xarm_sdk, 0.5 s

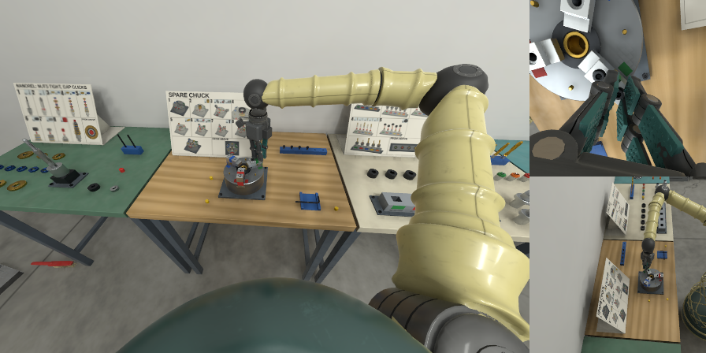R 679 -145 989, 1 0 -100, 65 -76 1, 10. Base. Head -15 45. Camera 129 -22 1426, 68 -18 -71, -26 -97 0
arm.set_servo_cartesian([678.7, -145.3, 988.7, 179.7, -0.3, 40.2])
arm.set_gripper_position(79)
base.move(0.0, 0.0, 0.0)
head.move(-15.0, 45.0)

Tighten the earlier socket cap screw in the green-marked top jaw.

arm.set_servo_cartesian([679.3, -145.5, 987.7, 179.8, -0.2, -7.2])
arm.set_gripper_position(0)
base.move(0.1, 0.0, 0.0)
head.move(-14.9, 44.9)
